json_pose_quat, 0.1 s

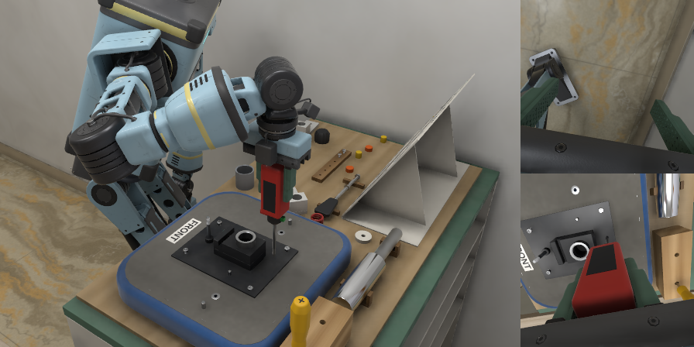R 364 -545 1096, -1 0 -100, 88 -48 -1, 42. L -24 279 341, -4 9 -100, 50 87 6, 110. Base. Camera 395 -1353 1648, -6 84 -54, 100 7 0
{"right": {"position": [0.364, -0.545, 1.096], "rotation": [0.001, -0.861, -0.509, 0.004], "gripper": 0.042}, "left": {"position": [-0.024, 0.279, 0.341], "rotation": [0.032, -0.257, -0.965, -0.038], "gripper": 0.110}, "base": [0.000, 0.000, 0.000]}

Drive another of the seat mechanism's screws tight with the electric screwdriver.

{"right": {"position": [0.385, -0.513, 1.099], "rotation": [0.001, -0.863, -0.505, 0.004], "gripper": 0.032}, "left": {"position": [-0.024, 0.279, 0.340]}}
